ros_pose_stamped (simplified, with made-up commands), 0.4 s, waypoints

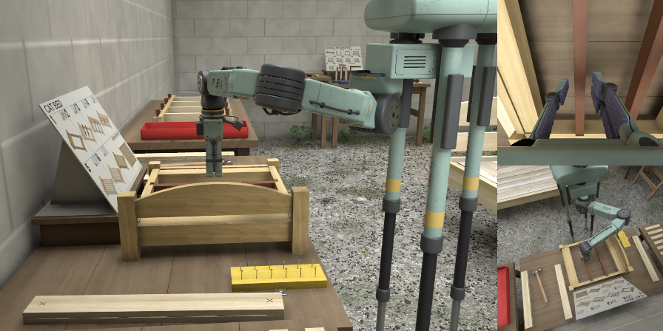R 647 -117 121, 0 0 -100, 0 100 0, 40. Base. Camera 638 1213 489, -7 -96 -26, -100 7 -1
pose: {position: {x: 0.6466, y: -0.1169, z: 0.1208}, orientation: {x: -0.002, y: 1.000, z: 0.001, w: 0.001}}
gripper: {position: 0.0395}
base: {forward: 0.0000, left: 0.0000, turn_left: 0.000}

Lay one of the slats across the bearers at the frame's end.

pose: {position: {x: 0.6463, y: -0.1170, z: 0.1390}, orientation: {x: -0.001, y: 1.000, z: 0.003, w: 0.000}}
base: {forward: -0.0001, left: 0.0002, turn_left: 0.000}
